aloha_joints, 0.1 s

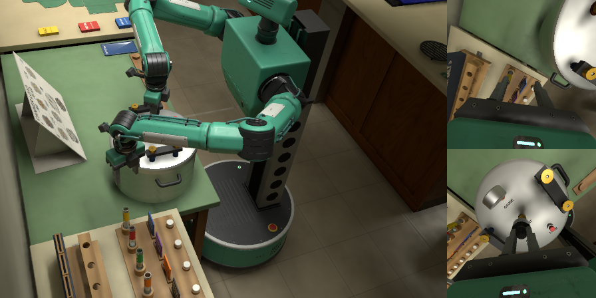R joints 111 5 -94 91 -69 87 -61, 499 107 310, 0 0 -100, -55 -84 0, 21. L joints 121 43 -124 88 113 -79 -34, 649 308 264, 1 0 -100, -94 -34 0, 56. Torso joints 587. Base. Camera 852 1258 1392, -34 -61 -71, -92 37 12
[2.114, 0.743, -2.171, 1.535, 1.971, -1.378, -0.588, 0.51, 1.940, 0.079, -1.644, 1.587, -1.203, 1.524, -1.073, 0.19, 0.587, 0.000, 0.000, 0.000]

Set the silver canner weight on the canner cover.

[2.114, 0.742, -2.171, 1.536, 1.971, -1.378, -0.587, 0.51, 1.940, 0.084, -1.644, 1.591, -1.204, 1.524, -1.074, 0.00, 0.587, 0.000, 0.000, 0.000]
